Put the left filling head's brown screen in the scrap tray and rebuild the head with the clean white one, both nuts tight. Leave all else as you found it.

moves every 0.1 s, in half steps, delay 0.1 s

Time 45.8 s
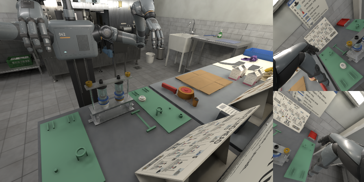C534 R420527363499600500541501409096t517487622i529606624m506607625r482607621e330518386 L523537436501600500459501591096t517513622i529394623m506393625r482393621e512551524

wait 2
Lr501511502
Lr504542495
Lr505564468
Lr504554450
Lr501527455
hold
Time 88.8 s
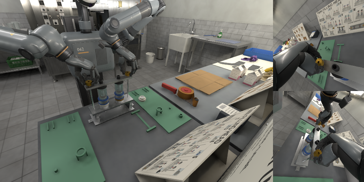C534 R447569373500600500597500524023t516526624i525566625m506565625r487540566e337514368 L491568402500600500403500523025t517475624i525432625m506434624r487460567e528491462

R498502498500470500500t502510497i500497498m500499498r500500497 L500500498500468500500t501487497i499507499m500506498
R500502500500440502500m500497498 L500500500500440500500t501489498i500505499m500504499r500500497e478488453
R502500500500410502500t501511497i499492498m500494498r500500497 L502500500500410500500t501491498m500502499r500500497
R502500500500390502500r500500497 L502500500500390500500t502493499r500500497e474498439
R502500500500382500500t500510498 L502500500500382500500t502491498m500503499r500500497
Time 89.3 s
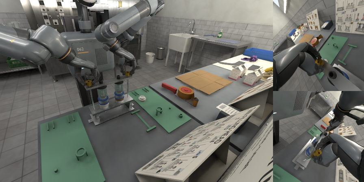C534 R447570373500600500572500569022t517528623i525567624m506566623r487540563e344510363 L491568402500600500404500471022t516473623i525433624m506435624r487460562e525489454

R502498502500380500500m500495499r500500497 L502500500500382500500t502489497r500500497e494512466
R502498502500380500500 L502500500500382500500i500506499m500504499
R502498502500382502500t500511497i500494499r500501497 L502500502500382500500t502488497i499507499m500505499r500499497
R502500502500384502500 L502500502500382500500e522514516
R501500504498382502500e596482497 L502500502500382500500
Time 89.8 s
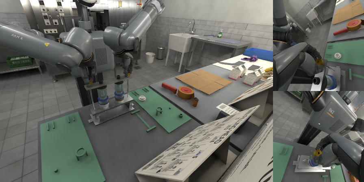C534 R447569373500600500471500596022t517527623i525566624m506565624r487541559e371506352 L491568402500600500483500402022t516472623i525434625m506435624r487459558e524493446

R501498504498382500500r500501499 L502500502498382500500
R501498504498380502500 L502500502498380500500t503488497r500498499
R501498504498382502500e555482512 L502500502498382502500e547528581
R501498504496382499500e539454533 L499500504498382502500e550542598
R501498504496382499500e521432552 L499500504498382500500
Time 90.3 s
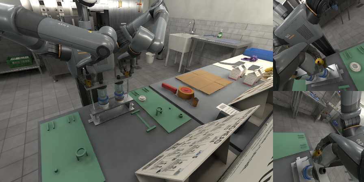C534 R447569373500600501402500518022t517527623i525566625m506565624r487542557e392502352 L491568402501600501580500440022t517472623i525433625m506435624r486457556e533497460

R499498504498380500500e500442545 L499500504498380500500e526544616
R499498504498380500500 L499500504498380500500e521556622
R500498502498382500500 L499500504498384500500
R500498502498384498500e438494503 L500500502498386500500
R500498502498396498500t500506499i500495499m500497499 L500500502498396500500t501493499i500505499m500503499
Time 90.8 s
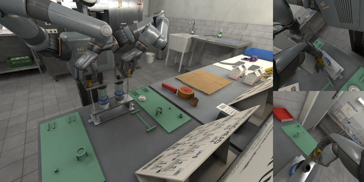C534 R447569373499600501439500420022t517528623i525567625m506566624r487542557e390491360 L491568402500600501590499544022t517472623i525433625m506435624r486457556e540509489

R500498502498418498500t500501500i500499500m500499500 L498500502498418500500t500499500i500501500m500501500
R500498500498446498500t500499500i500501500m500501500 L500500502498446500500t500501500i500499500m500499500
R500498500498474498500t500498500i500501500m500501500 Lt501501500i500498500m500498500
Rt500498500i500502500m500502500 L500500500500494498500t501502500i500497500m500498500
Rt500497500i500502500m500503500 Lt501502500i500497500m500498500
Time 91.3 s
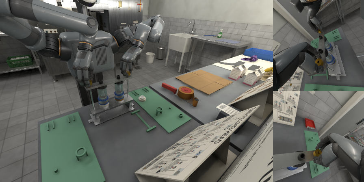C534 R447569374500600500489500401026t518526623i526569625m506568624r487542557e376493359 L491568402500600500555500583025t517474623i525432625m506433624r486457556e537515503

R502500498500500500500t500496500i500505500m500505500r500499503 L500500500500500500500t500505500i501494500m500494500r500501503
Rt500496500i500504500m500505500r500499505 Lt500504500i500496500m500495500r500501505
Rm500503500r500498506 Lr500501505
Rt499498500i500500499r500499506 Lr500501505
L500500500500502500500r500501505
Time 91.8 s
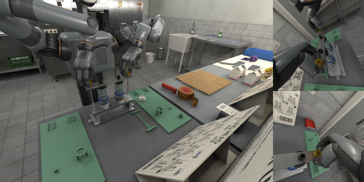C534 R447569374500600500489500401035t517522623i526574625m506573625r487540562e376493359 L491568403500600500555500584035t517479623i526427625m506428624r487458561e537514503

R500500500500518500500r500500503 L500500500500518500500r500501504
R500500500500540500500e537488507 L500500500500540500500r500501503
R500500500500572498500 L502502500500572500500r500501502e516490454
R502500500500600498500 L502502498500600500500
R502502498502614500500 L501502496500614500500
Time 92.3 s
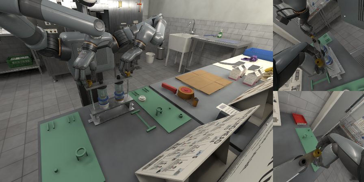C534 R447569374501600500451500413036t517521623i526573624m506573625r487540566e383491360 L491568403500600500583500556036t517479623i526427625m506427624r487460566e539513498

R501502496502616500500e547510496 L501500496500618500500
R496502497500618500500 L498500498500620502500
R496500499500618498500e508514491 L496500499500620500500
R498500500500618498500 L498500500500618500500
R498500500500618498500 L500500500500618500500e475478400
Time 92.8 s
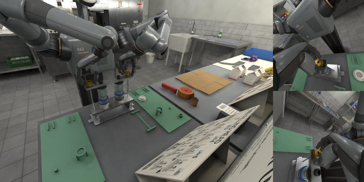C534 R447569373500600500400500504036t517521623i526573624m506573625r487540566e394493358 L491568402500600500587500451036t517479623i526427625m506427624r487460567e542509469

R498500500502618498500 L500500500500618498500
R496500499502616498500e439512489 L498500500498618498500e466480425
R496500499500618498500 L498500500498618498500
R498500502500618498500 L500498502498618498500e465476457
R498500502500616498500 L502500502498618498500e449442481
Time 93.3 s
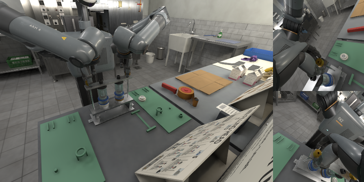C534 R447569373500600500459500591036t517521623i526573624m506573625r487540566e381497355 L491568402499600500496500400036t517479623i526427625m506427624r487460567e534505447

R500500502500616498500e388532511 L504500501498618498500e438420505
R498500502498618498500e382548514 L502498502498618498500e455434523
R498500502498618498500 L500498502498618500500
R500498500498616498500e390548540 L502498500500616500500e509486544
R502498502498614498500m500499500 L504500501500614500500t500499500i500503499m500501500
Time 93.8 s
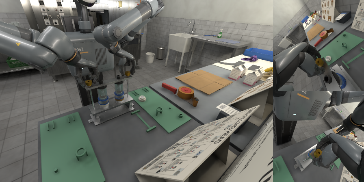C534 R447569373499600500562501579036t517521623i526573624m506573625r487540566e353506359 L491568402499600500409500458036t517479623i526427625m506427624r487460567e524491449

R502500502500596498500t500506500i499495500m500493500 L502500500500596500500t500494500i499508499m500506500
R502498502501570496500t500511500i499489500m500488500 L500500502500570500500t500488500i499512499m500511500e521506554
R500500498500540498500 L500500500500540500500t500497500i500501500m500501500
R500500498500516500500t500501500i500501500m500500499 Lt500494498i500502499m500501499r500500498
R500500498500488500500t501505498i500501499m500500498r500500498 L500500498500486500500t501490497i500504498m500501498r500500497
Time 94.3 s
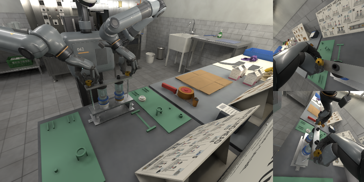C534 R447569373500600500597500524023t516526624i525566625m506565625r487540566e337514368 L491568402500600500403500523025t517474624i525432625m506433624r487460567e529492462

R500502500500462500500t502510497i500499499m500498498r500500497 L502500498500462500500t501489497i500506498
R500500500502430502500t502511497i500497499m500496498 L502500498500430500500t501489498i500506499m500504499r500500497
R502500500500402502500t501511498i500494499m500494499r500500497 L502498500500402500500r500500497e473492436
R502500500500386502500t500510498m500493498r500500497 L502500500500386500500i499507499
R502498502500380500500 L502500500500380498500t502488497m500504499r500500497e486506455
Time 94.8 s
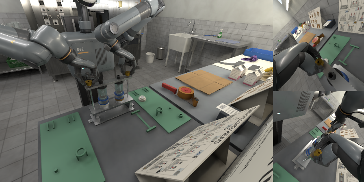C534 R447569373500600500568500574022t518528623i525567624m506566624r487540563e345510362 L491568402500600500406500465022t516473623i525433624m506434623r487460562e526491452

R503500505500380500500r500500497 L504500503500380498500
R502500502500382502500t500511497 L502498502500380500500t503488497r500500497
R502498502500382502500 L502500502500380500500e517516505
R501498504498382502500m500495498r500501498e601484489 L502500502500382500500
R499500504498382500500e591480500 L502498502500382500500i499507498r500499499
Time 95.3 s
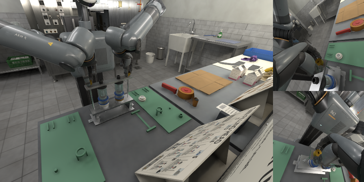C534 R447569373500600501464499593022t517527623i525567624m506565624r487540559e373506351 L491568402501600500489500401022t516473623i525434624m506435623r487460558e526494446

R499498504498382502500 L501500504498382502500
R501498504498382502500m500496499r500501499 L501500504498382500500
R501498504498382500500e550478517 L502498502500380500500r500499499
R499498504498382500500e534448540 L499498504500380500500e535530600
R499498504496382499500r500501499e515432551 L499500504498382500500e535546612
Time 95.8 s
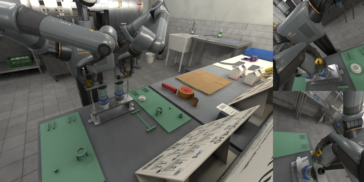C534 R447569373500600501401500511022t517528623i525567624m506565624r487542557e392501352 L491568402501600501584500445022t516472623i525433624m506435624r487458557e534497461

R499498504496382499500e493450539 L499500504498382502500e528552619
R500498502498382500500 L499498504498382500500
R498498500498382500500e454488508 L499498504498382500500e500548616
R498498500498384498500t500509498m500494498 L499500504498384500500t504489498r500499500
R500498502498402498500t500505499i500497499m500497499 L500498502498402500500t502495499i500503499m500502499
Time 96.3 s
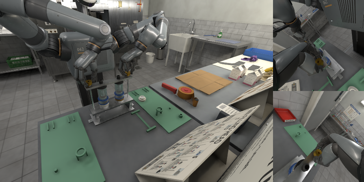C534 R447569373499600501445500416022t517528623i525567624m506566625r486543556e389491360 L491568402500600501587499550022t516472623i525433624m506434624r487458557e540509491

R500498500498428500500t501500500i500501500m500501500 L498498502498428500500t500501500i500501500m500501500r500501500
R500498498498456500500t500499500i500501500e459504503 L498500502498456500500t500501500i500499500m500499500r500501500
Rt500498500i500502500m500502500 L500500502498482500500t500501500i500498500m500498500
Rt500498500i500503500m500502500 Lt500502500i500497500m500497500
R502500500500500500500t500497500i500504500m500503500 Lt500503500i500497500m500497500
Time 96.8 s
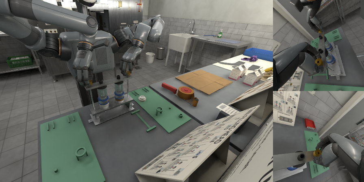C534 R447569374500600500489500401026t517526623i526569624m506568625r486543556e376492360 L491568403500600500555500584026t516474623i526431624m506432624r487458557e538515503

Rt500496500m500505500r500499504 Lt500504500i500496500m500496500
Rt500496500m500504500r500498506 Lt500504500i500498500m500497500r500500502
Rr500497507 Lt501503500r500501505
R500500500500512500500t500498500r500499506 L500498500500512500500i500499500r500500506
R500500500500534498500r500500504 L500500500500534500500r500501506
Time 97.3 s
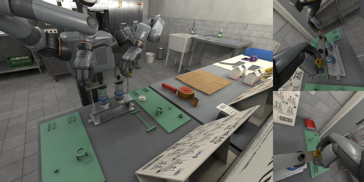C534 R447569374500600500488500401035t517522623i526573625m506573625r487540563e376492360 L491568403500600500556500583034t516479623i526428624m506428624r487459560e538515503

R500500500500562498500r500500503 L500502500502562500500m500499501r500501505
R500502498502592500500e568492506 L502502498502590500500r500501504
R500502498502608500500r500500501 L503500496500608500500
R500500498500610500500e552488515 L501500496498612502500
R498500500500612500500e536490512 L498500498500614502500
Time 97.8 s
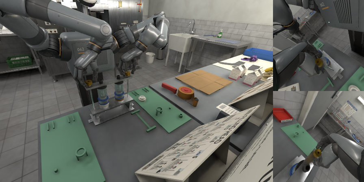C534 R447569374500600500424500436036t517521623i526573625m506573625r487540566e390491360 L492568403500600500597500523035t517479623i526427625m506427625r487460566e540510489

R498500500500612498500 L496500499500614500500
R498500500500610498500e500514488 L496500499498612500500
R498500498502612498500 L498500498500612500500
R498500498502612498500 L500500500500612500500e477488409
R498502500500612500500 L500500500498612498500
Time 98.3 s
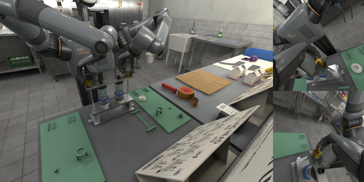C534 R447569373500600500406500534036t517521623i526573625m506573625r487540567e393492359 L491568402499600500568501427035t517479623i526427625m506427625r487460566e539506461

R498500500500612500500 L500500500498612498500e469484434
R498500500500612498500 L500500500500612498500
R498500502501612496500e406526492 L500500500498614498500e464470463
R498500502500612498500m500499500e394540494 L500500500498612500500m500501500e447438487
R498500502500596498500t500504500i500495500m500495500 L500498502498596498500t500496500i500505500m500505500e453438504
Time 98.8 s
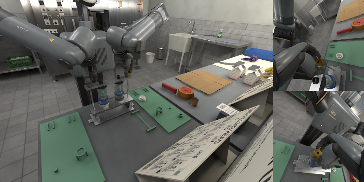C534 R447569373499600500483500599036t517521623i526573625m506573625r487540567e376497356 L491568402499600500471500404035t517479623i526427625m506427625r487460566e531502445

R498500502500570498500e426532505 L499498504498572498500e465454512
R500500502500542498500t500504500m500495500 L502500502500542500500t500496500m500506500e478470510
R504500501t500503500i500495500m500494500 L506500501500518500500t500496500i500505500m500506500
R504500501500490500500t500500501i500496500m500495500 L504502499500490500500i500505500m500506500
R502500500500466500500t500498500i500495500m500494500 L502500498500466500500t500501500m500506500
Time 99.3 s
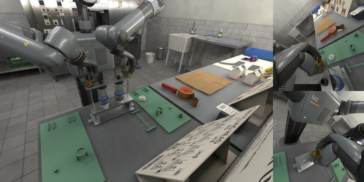C534 R447569373500600500528500596026t517525623i525567625m506566625r487540567e360503357 L491568402500600500431500427025t516475623i525433625m506435625r487460566e523491447

R500500500500436500500t500502499i500499499m500499499 L502500498500438500500t501499500i500501500m500501500
R500500500498408500500t501509498i500498499m500498498r500500498 L500502500498408500500t501494499i500502499m500503498r500500499e510510502
R500502498500392500500t501514497i500496499m500496498r500500497 L500502498500390500500t501488497i500504498m500505497r500500497
R502500500500388502500t501514497i500495499m500495498 L500500498500388500500t501486497i500506498m500506497
R502500502498386502500i499493498m500494498r500500497e584480507 L502500500500388500500r500500497
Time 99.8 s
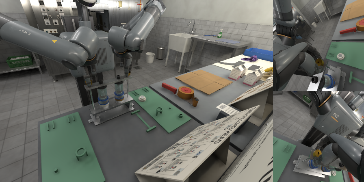C534 R447569373501600501456500590023t517526623i525566625m506565624r487540564e376502353 L491568402500600500500500400022t516474623i525434624m506436625r487460565e526493447

R502500502498386502500r500500497 L502498502500388500500i499507498m500508497r500500497
R500498502498388502500m500493498e556482514 L502498502498388500500r500500497
R500498502500388502500r500500497 L500500502498388500500t502488497r500500497
R502498502498388500500e526472523 L500500502500388500500e540538596
R502500502498386500500e510452538 L502498502500386500500i499506499r500499497
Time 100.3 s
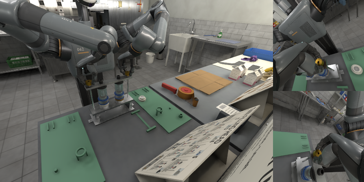C534 R447569373500600501400500506022t517526623i525566624m506564625r487540560e393498355 L491568402501600500586499449022t516473623i525434624m506436625r487460560e534497463

R502498502498386500500r500501497e492456535 L502498502498386500500e523546614
R500498502498388500500 L500500502498388500500
R502500502498388500500e456490509 L502500502498388500500r500499498e499550608
R502498502498390500500 L500500502500392500500
R502498502498404500500r500502499 L500498502498406500500
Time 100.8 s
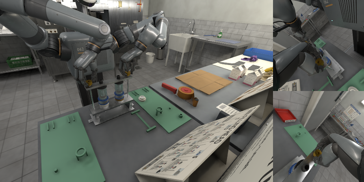C534 R447569373500600501445500417022t517527623i525566624m506564625r487541557e389490361 L491568402500600501587499550022t517473623i525434625m506436625r487458557e540509491

R502498502498428500500 L500498502498428500500
R502498500500454500500e455504502 L500498502500454500500
R502494502500478498500 L502496502
R502492502 L500494502
R502492502 L500492500t501492499i500505499m500505499r500499500
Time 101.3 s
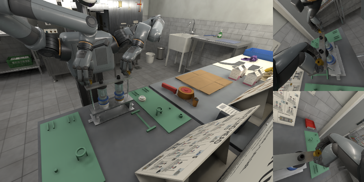C534 R447568373500600500490500401022t517527623i525566624m506564625r486543556e375492361 L491567402500600500555500584022t517473623i525434625m506436625r487458556e538515503

R502492502500502500500
L500496502t501492498m500505498
hold
hold
hold
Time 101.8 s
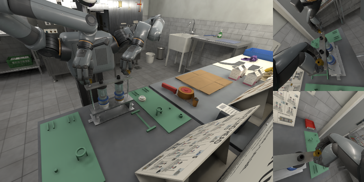C534 R447567373500600500489500401022t517527623i525566624m506564625r486543556e375491361 L491566402500600500555500583022t517474623i525434625m506436625r486457556e537514502

hold
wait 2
L502500502
hold
hold
R500486502 L501486504
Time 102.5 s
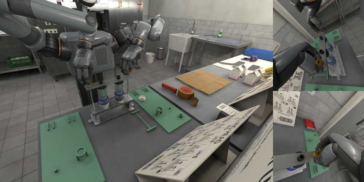C534 R447567373500600500489500401022t517527623i525566624m506564625r486543556e375491361 L491566402500600500555500583022t517474623i525434625m506436625r486457556e537515503

R500474500 L504472503
R493466491 L514466502
R484470475 L530470503t500490498
R473482447 L558484504
R462500424 L584502505t500489497i500506498m500506498
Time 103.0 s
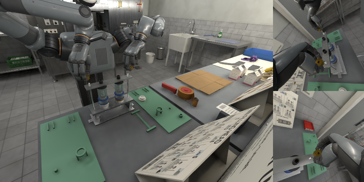C534 R445561370500600500489500401022t517527623i525566624m506564625r486543556e369492362 L496560403500600500555500583022t517474623i525434625m506436625r486457556e537515504

R457520411 L599520505t500488497i500507498
R457536411 L601536505
R461558422e444542504 L592558508
R468578438 L578576510t501488497
R472592448 L565588509
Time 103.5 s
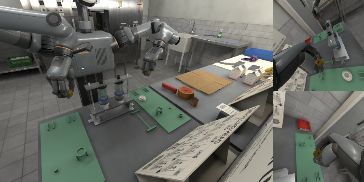C534 R434571348500600501489501401022t517527623i525566624m506564625r486543556e350505362 L521570404499600500555500583022t516474623i525434624m506436625r486457556e536521509

R475600455 L557596508
R479602458 L554598507
R482604462 L549600509
R486606473e527516474 L537604507
R493606483e540514468 L528606505e519514473
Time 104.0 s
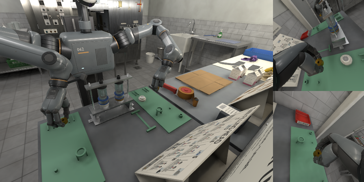C534 R427598337500600501489501401022t517527623i525566624m506564625r486543556e348513359 L536596406499600501555500583022t516474623i525434624m506436625r486457556e538522507

R497598491e547518466 L513600504
R500588498e547522466 L504592503
R500564500 L500562500
R500540502 L498540502
R500524502 L498524502
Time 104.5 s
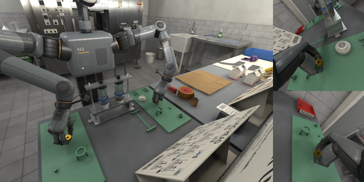C534 R427620335500600500489500401022t517527623i525566624m506564625r486543556e359518350 L539619407500600501555500583022t516474623i525434624m506436625r486457556e543525498

R500516502 L498518502
R500508500 L500510500
R500502500
Lt502488497
hold
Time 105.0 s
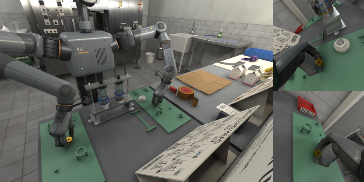C534 R427623335500600500489500401022t517527623i525566624m506564625r486543556e361520349 L538622407500600500555500583022t516474623i525435624m506436625r486457556e544527497

Rt500508498i500495499m500495498 Lt502491498i500505499m500505498
R500500500t500503500i500498500m500498500 Lt500497500i500502500m500502500
Rt500499500i500501500m500501500 Lt499500500i500499500m500499500
Rt500499500 Lt499501500i500499500m500498500
Rt500499500i500502500m500502500 Lt500501500i500498500m500497500
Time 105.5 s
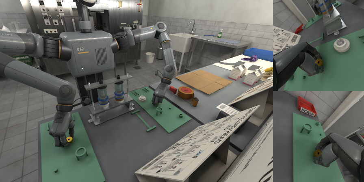C534 R427623335500600500489500401025t517525623i525567625m506565625r486543556e361520349 L538622407500600500555500583024t516475624i525434625m506435625r486457556e544527497

Rt500498500i500503500m500503500 Lt500502500i500497500m500497500
Rt500494500i501506500m500508500r500499502 Lt500506500i501494500m500493500r500501502
Rt500492500i501508500m500510499r500499505 Lt501508500i501492500m500490500r500501505
Rt500495500r500499505 Lt501505500m500492500r500503506
Rr500499505 Lr500502506
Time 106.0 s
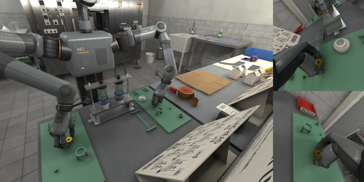C534 R427623335500600500489500401039t517519623i526574625m506574625r487542559e361520349 L538622407500600500555500583038t516481624i526426625m506426625r487458559e544527497

Ri500501500m500501500r500499505 Lr500501505
Rr500499504 Lr500500504
Rr500499504
hold
hold
R500488502 L500488500t500504500i500496500m500496500
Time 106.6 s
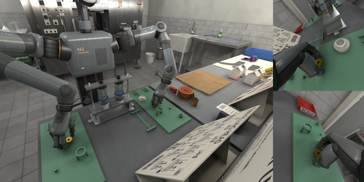C534 R427623335500600500489500401042t516518623i526576625m506576624r487540566e361520349 L538622407500600500555500583042t516482624i526424625m506424625r487460566e544527497

R500476502 L500474500
R500462500500496500500 L498460500
R499452496500492500500 L494450501500504500500
R498450487500476500500 L486436498500514500500
R497452483500460500500 L477424494500522500500
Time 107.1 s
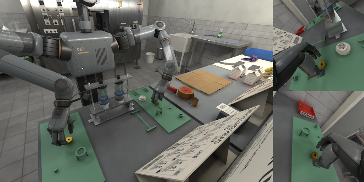C534 R427616335500600500492500400042t516518623i526576625m506576624r487540567e356517352 L538615407500600500556500583049t516486624i527421625m506420625r487460566e542525500

R496450477500450500500 L469412491500530500500
R496450475500444500500 L463404490500534500500
R498452475500442500500 L463400490500536500500
R498458477500448500500 L463400490502538500500
R499466482500460500500 L463398490502538502500
